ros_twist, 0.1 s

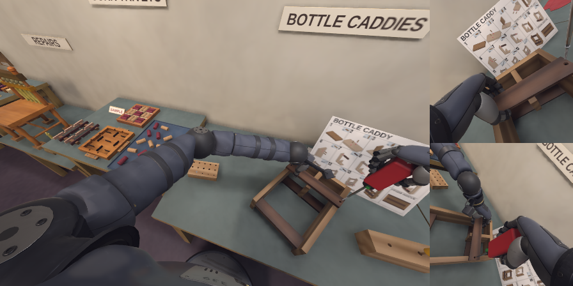R 470 -335 327, 10 1 -99, 84 54 9, 32, tips -5 22 121, 23 65 124, 6 73 125, -12 75 122, -27 68 109. L 571 -211 127, 1 -12 -99, -83 55 -7, 40, tips 15 -18 125, 21 -73 126, 4 -73 126, -13 -74 122, -27 -69 109. Base. Head 20 47. Camera 126 26 672, 64 23 -73, 34 -94 0

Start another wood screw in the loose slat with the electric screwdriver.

right_twist: {linear: {x: 0.005, y: 0.000, z: -0.026}, angular: {x: 0.00, y: 0.00, z: 0.00}}
right_gripper: {position: 0.017}
right_thumb: {thumb_x: 0.000, thumb_y: 0.000, thumb_z: 0.000}
right_index: {index_x: 0.000, index_y: 0.000, index_z: 0.000}
right_middle: {middle_x: 0.000, middle_y: 0.000, middle_z: 0.000}
right_ring: {ring_x: 0.000, ring_y: 0.000, ring_z: 0.000}
right_little: {little_x: 0.000, little_y: 0.000, little_z: 0.000}
left_twist: {linear: {x: 0.000, y: 0.000, z: 0.000}, angular: {x: 0.00, y: 0.00, z: 0.00}}
left_gripper: {position: 0.025}
left_thumb: {thumb_x: 0.000, thumb_y: 0.000, thumb_z: 0.000}
left_index: {index_x: 0.000, index_y: 0.000, index_z: 0.000}
left_middle: {middle_x: 0.000, middle_y: 0.000, middle_z: 0.000}
left_ring: {ring_x: 0.000, ring_y: 0.000, ring_z: 0.000}
left_little: {little_x: 0.000, little_y: 0.000, little_z: 0.000}
cmd_vel: {linear: {x: 0.000, y: 0.000}, angular: {z: 0.00}}
head: {pan: 0.00, tilt: 0.00}
